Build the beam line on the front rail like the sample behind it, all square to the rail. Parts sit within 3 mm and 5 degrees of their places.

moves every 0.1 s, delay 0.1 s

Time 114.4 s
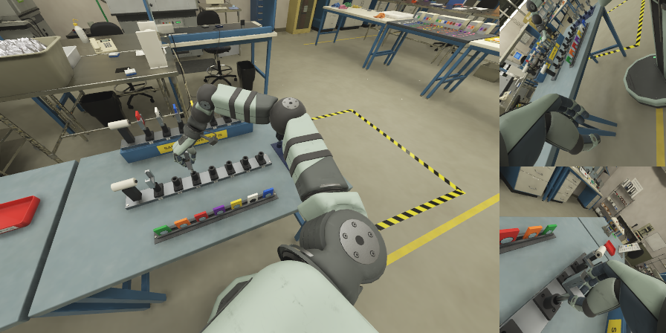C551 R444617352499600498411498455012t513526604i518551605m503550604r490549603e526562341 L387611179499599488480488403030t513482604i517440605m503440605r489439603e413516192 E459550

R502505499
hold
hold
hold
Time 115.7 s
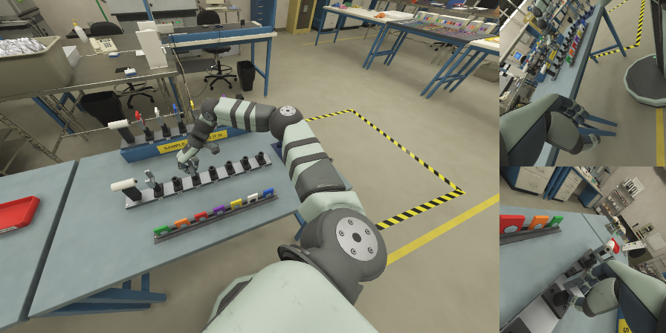C551 R444627352499600499411499455014t513525604i518552606m503551604r490549603e526567342 L387611179499599488480488403030t513482604i517440605m503440605r489439603e413516192 E459550

Ri500501500m500502500r500502500
Rt500497500i500503500m500503500r500504500
Rt500494500i500508500m500507501r500508500
Rm500507501r500509500
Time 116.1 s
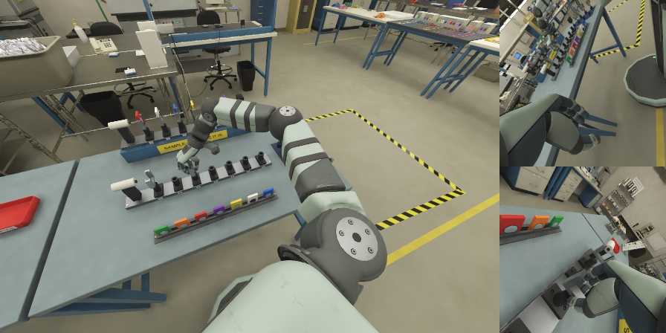C551 R444627352500600498411499455021t513522604i518555606m503554604r490554603e526567342 L387611179499599488480488403030t513482604i517440605m503440605r489439603e413516192 E459550

hold
Rm500503500
hold
R502495500m500501500
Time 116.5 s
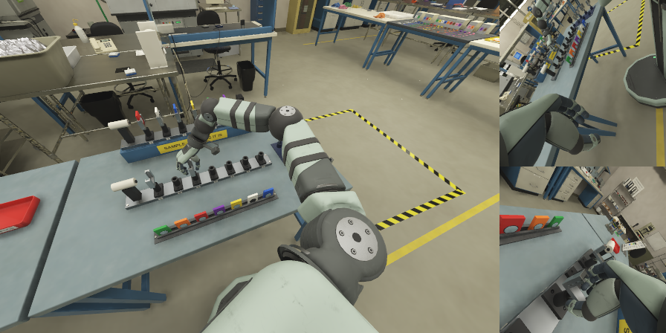C551 R444627352500600498411499455030t513518604i518560606m503560605r490560603e526567342 L387611179499599488480488403030t513482604i517440605m503440605r489439603e413516192 E459550

R502488500
R501478499500501501500t500497500i500502499m500503500r500503499
R502469499500503500500
R510466503500507500500i500502500
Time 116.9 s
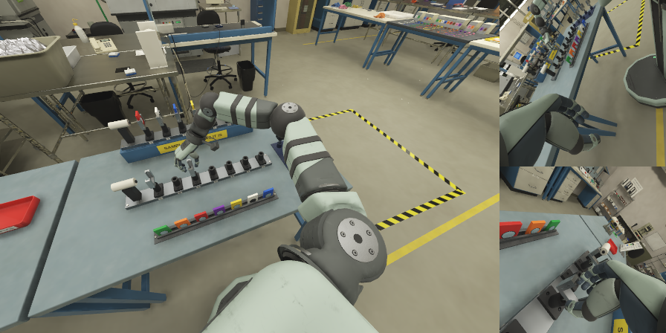C551 R444619352499600498410499457033t513516604i518562605m503562605r490562602e527562342 L387611179499599487480488403030t513482604i517440605m503440605r489439603e413516192 E459550

R522469508500512500500t500499500r500501500
R533478511500516500500
R541486514500518500500e542503501
R545493516500519500500e546508499
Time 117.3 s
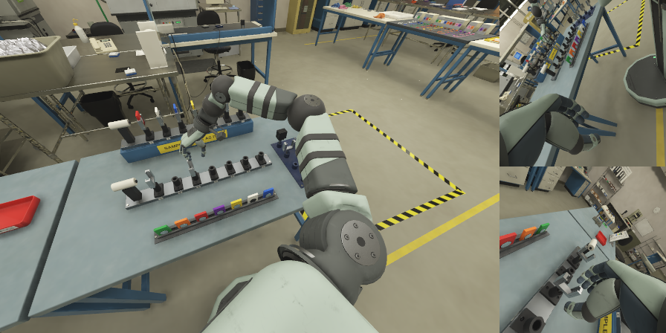C551 R456608357499600499403499477035t513516604i518563605m503563605r490563602e542560342 L387611179499599488480488403030t513482604i517440605m503440605r489439603e413516192 E459550

R546497516500519500500e545509496
R546499516500519499500
R546501515500519499500
R545502515500520500500
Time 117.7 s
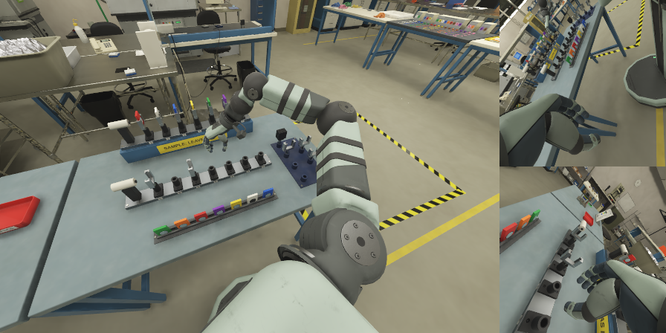C551 R476608364499600499400499506035t513516604i518563605m503563605r490563602e561563339 L387611180499599488480488403030t513482604i517440605m503440605r489439603e413516192 E459550

R545503515500519500500
R545504516500519499500
R545504516500519499500
R545504516501519500500
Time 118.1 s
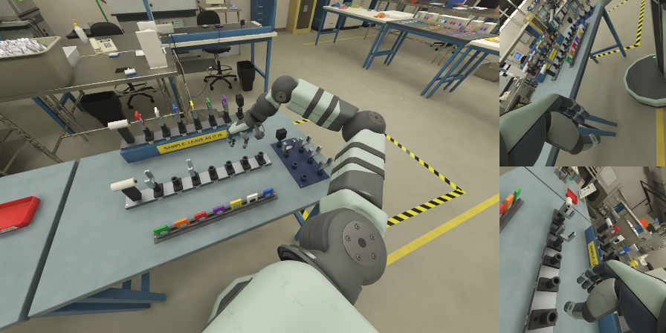C551 R495610371499600499406499534035t513516604i518563605m503563605r490563602e576566333 L387611180499599488480488403030t513482604i517440605m503440605r489439603e413516192 E459550

R544504515501519500500
R544505515500519499500
R545505515500519499500
R545506516500519500500
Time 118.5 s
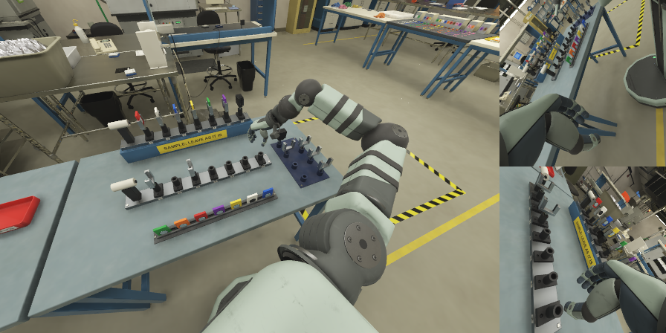C551 R514612378499600500420499560035t513516604i518563605m503563605r490563602e587570326 L387611180499599487480488403030t513482604i517440605m503440605r489439603e413516192 E459550

R544506515500519500500
R544506515500519499500
R544507515501519499500
R540508514501518500500
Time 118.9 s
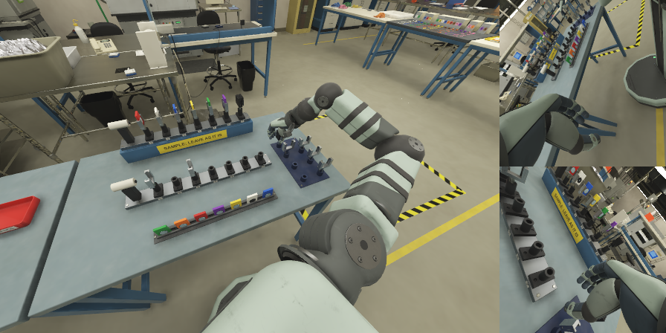C551 R533615385499600500440500580035t513516604i518563605m503563605r490563602e593574319 L387611180499599487480488403030t513482604i517440605m503440605r489439603e412516192 E459550

R533508511500515500500
R521507507500510499500
R510504503
hold
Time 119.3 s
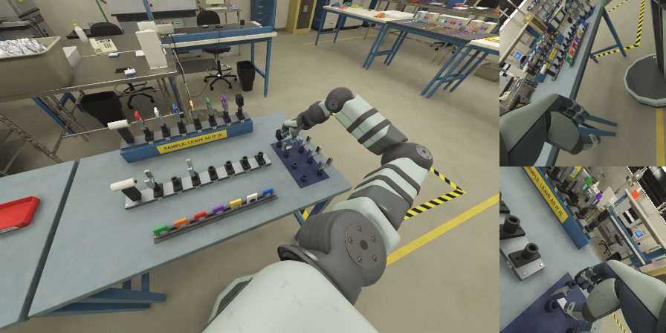C551 R543619389500600500453500588035t513516604i518563605m503563605r490563602e596575317 L387610180499599487480487403030t513482604i517440605m503440605r489439603e412516192 E459550

hold
hold
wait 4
R499499499
hold
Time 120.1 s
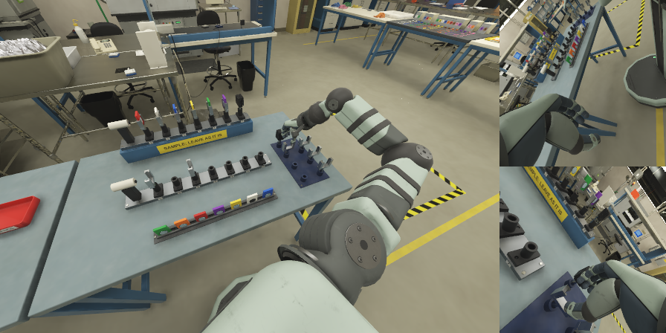C551 R543618389500600500453500588035t513516604i518563605m503563605r490563602e596575317 L387610180499599487480487403030t513482604i517440605m503440605r489439603e412516192 E459550

hold
hold
R505502501
R510506503
R508514502
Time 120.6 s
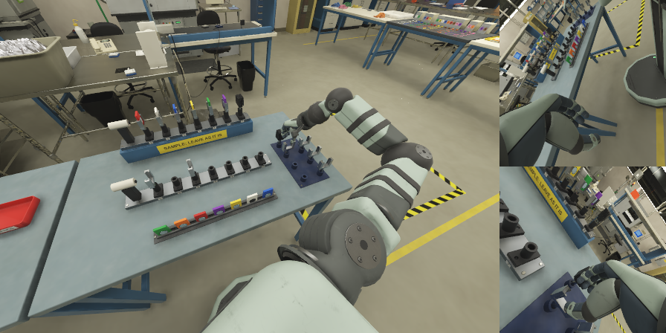C551 R544619389500600500453500588035t513516604i518563605m503563605r490563602e596576316 L387611180499599487480488403030t513482604i517440605m503440605r489439603e413516192 E459550

R504521500t500502500i500498500m500499500r500499500
R501523498t500505500i500495500m500496500r500496500
R500521498i500495500r500496500
R500516499t500505500i500496500m500496500r500496500
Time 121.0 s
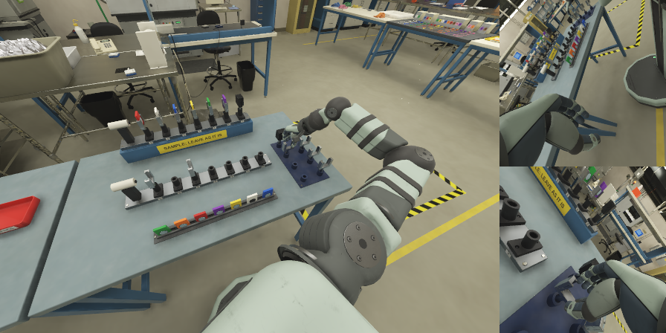C551 R545628390500600500453500588030t513518604i518560605m503561605r490561602e597577315 L387610180499599487480487403030t513482604i517440605m503440605r489439603e412516192 E459550

R500511499t500502500m500499500r500494500
R500505499t500506499i500496499m500498500r500494500
R500501499t500501500i500497500m500498500r500499500
Rt500504500i500495500m500496500r500498500
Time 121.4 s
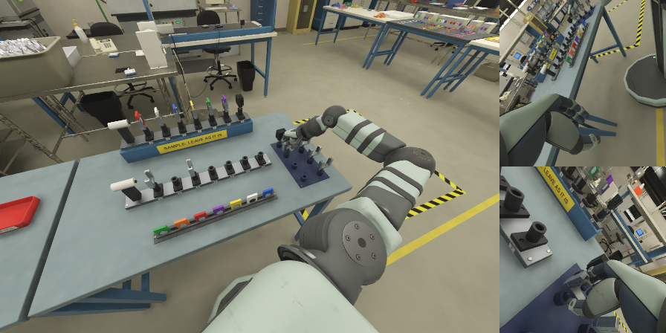C551 R545632390500600500453500588021t513523604i518556605m503558605r490555602e597577315 L387610180499599487480487403030t513482604i517440605m503440605r489439603e412516192 E459550

Rm500496500r500497500
Rt500503500m500496500r500497500
Rm501500500r500496500
Rt500505499i500496499m500500499r500496500
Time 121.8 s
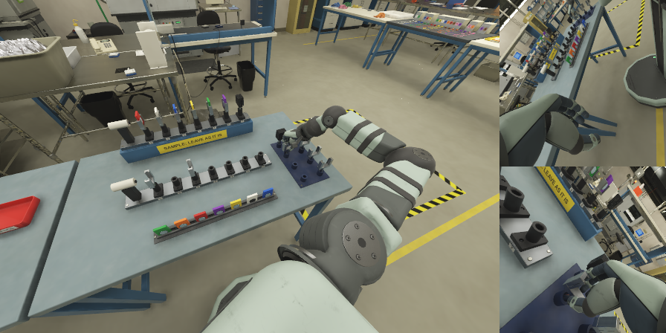C551 R545632390500600500453500588016t513525604i518553606m503554605r490553602e597577315 L387611180499599487480487403030t513482604i517440605m503440605r489439603e412516192 E459550

Rt501509497i500494498m500499499
R501498499t501509497i500494498
R501491499t501510497i499493498m500497500
R500482499500499500500m500498500r500498499
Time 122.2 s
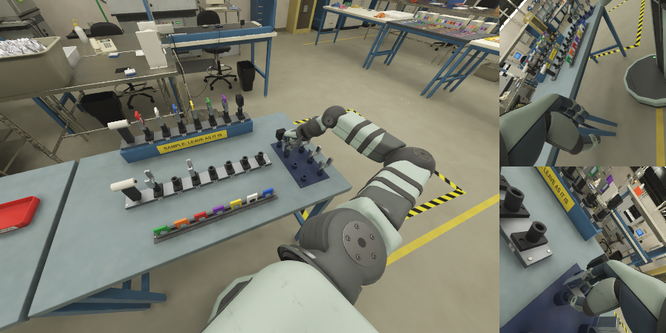C551 R545632390500600500453500588013t513527604i518552605m503553604r490550602e597577314 L387610180499599487480487403030t513482604i517440605m503440605r489439603e412516192 E459550

R496473498500496500500
R491470496500492500500i500492498
R481473492500487500500
R472480489499483500500
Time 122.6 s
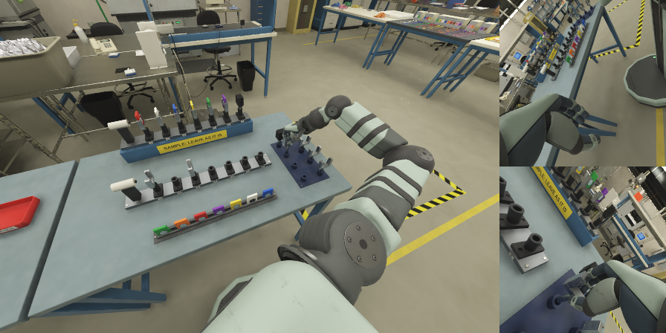C551 R543621389500600500446500584012t513527604i517552606m503552604r489550602e596575317 L387610180499599487480487403030t513482604i517440605m503440605r489439603e412516192 E459550

R466485487500481500500
R465489486500481500500
R465491486500481500500
R465492486500482500500
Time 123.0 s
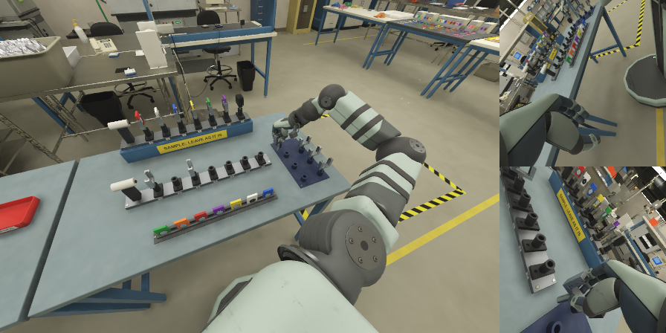C551 R528616384500600500425500566012t513527604i518552606m503552604r489550602e591572322 L387611180499599487480487403030t513482604i517440605m503440605r489439603e412516192 E459550

R465493486500482501500
R465494486500481501500
R465495486500481500500
R464495486500482500500e479493516
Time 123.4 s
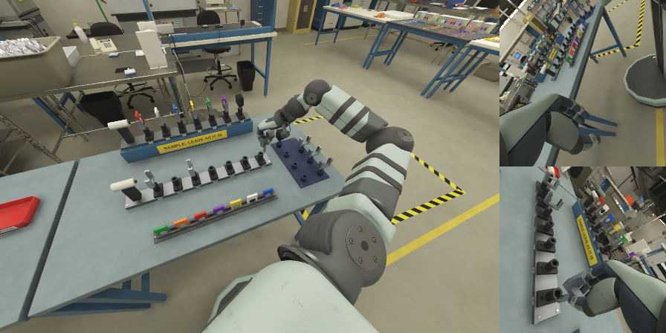C551 R513613378500600500409500542012t513527604i518552606m503552604r489550602e584569328 L387610180499599487480487403030t513482604i517440605m503440605r489439603e412516192 E459550

R464495486500482500500e477495516
R465496486499481501500e474496516
R465496486500481501500e472495515
R464496486500481501500e471491514
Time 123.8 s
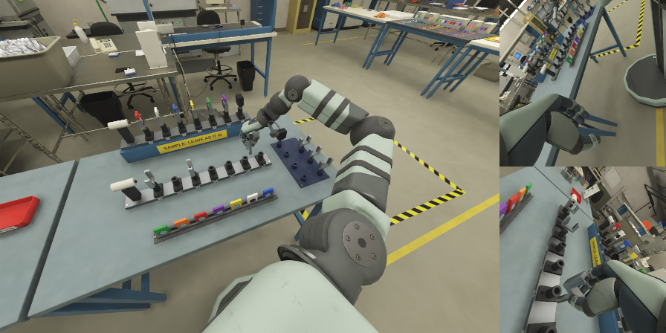C551 R497611372500600500401500516012t513527604i518552606m503552604r489550602e574567334 L387610180499599487480487403030t513482604i517440605m503440605r489439603e413516192 E459550

R465496486500482500500e470490513
R465496486500482500500e466493513
R465497486500482500500e464495512
R464498486500481501500e462493510
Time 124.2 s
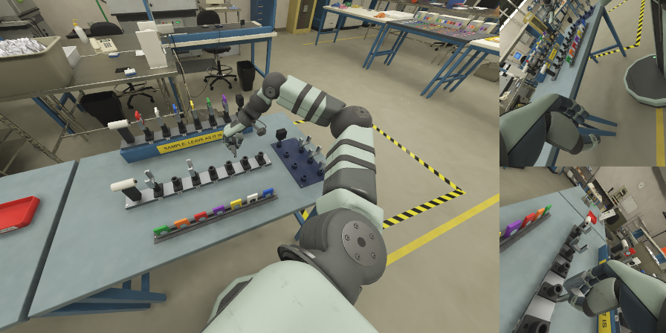C551 R482611367500600500401500488012t513527604i518552606m503552604r489550602e560564340 L387611180499599487480488403030t513482604i517440605m503440605r489439603e413516192 E459550

R465499487500481500500
R466499487500482500500
R470501488501484500500
R476503490501487501500
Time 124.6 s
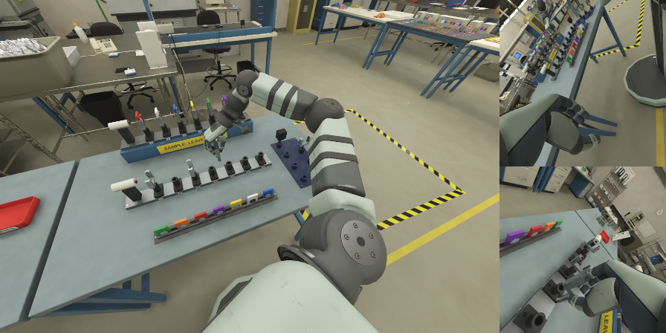C551 R467611361500600500408500462012t513527604i518552606m503552604r489550602e544560342 L387611180499599487480488403030t513482604i517440605m503440605r489439603e413516192 E459550

R487505494500492501500
R498506498
R502505500
R502504500
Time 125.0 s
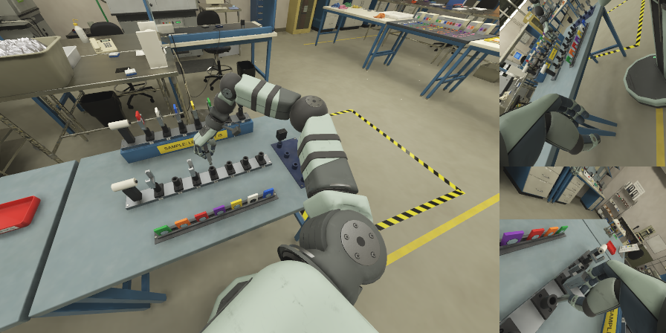C551 R462613359499600500412499453012t513527604i518552606m503552604r489550602e539560342 L387611179499599488480488403030t513482604i517440605m503440605r489439603e413516192 E459550

hold
R501501499
hold
hold
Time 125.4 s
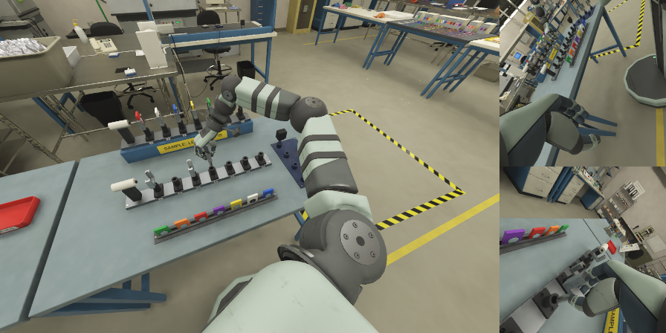C551 R462614359499600500412499453012t513527604i518552606m503552604r489550602e539561342 L387611179499599488480488403030t513482604i517440605m503440605r489439603e413516192 E459550

hold
Rt500509497i499492497m500499499
hold
R502499499
hold
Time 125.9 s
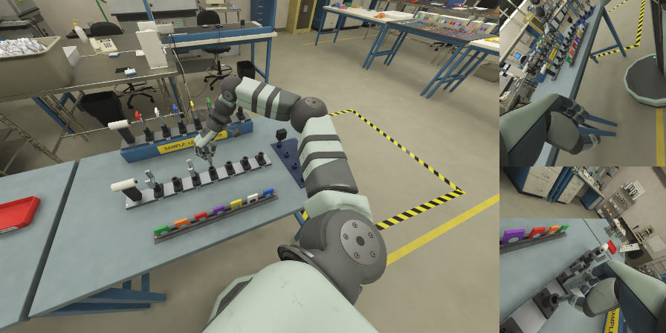C551 R462614359499600500412499453012t513526604i517551605m503551604r489550602e540561342 L387611179499599488480488403030t513482604i517440605m503440605r489439603e413516192 E459550

hold
hold
R501504498
R500509497500501501500
R500510498
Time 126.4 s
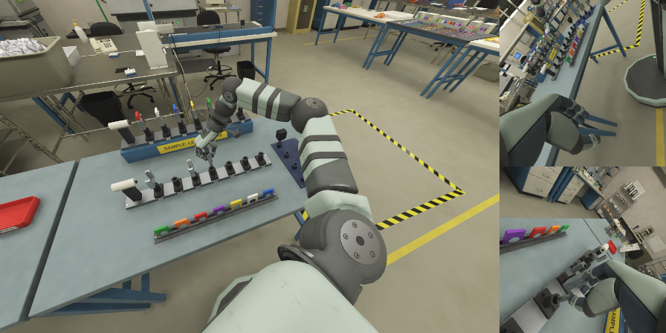C551 R462616359499600500412499453012t513526604i517551605m503551604r489550602e540562343 L387611179499599488480488403030t513482604i517440605m503440605r489439603e413516192 E459550

R501507499
R502506499
R501506499
R501504499
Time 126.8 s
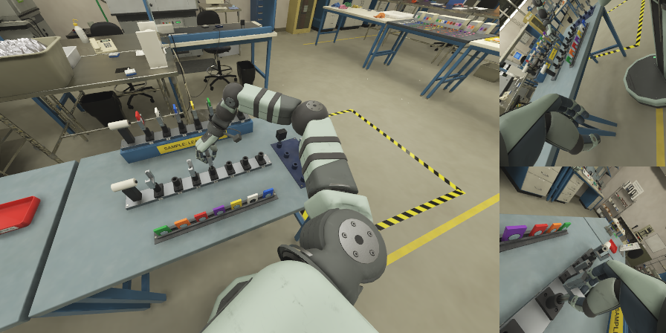C551 R462619359499600500411499454012t513526604i517551605m503551604r489550602e541563343 L387611179499599487480488403030t513482604i517440605m503440605r489439603e413516192 E459550

hold
hold
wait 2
R501508499501501500500
R501516499
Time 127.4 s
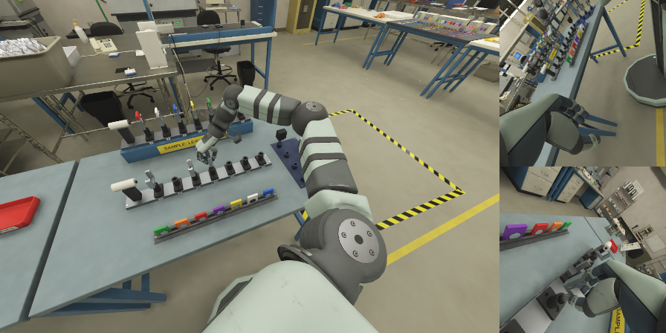C551 R462620359499600500411499454012t513526604i517551605m503551604r489550602e541565343 L387611179499599488480488403030t513482604i517440605m503440605r489439603e413516192 E459550

R501516499501500500500
R500511500t500507498i500494498m500500501r500499500
R501507499t500502499i500498499m500500501
Rt500499500i500501500m500500499r500501500
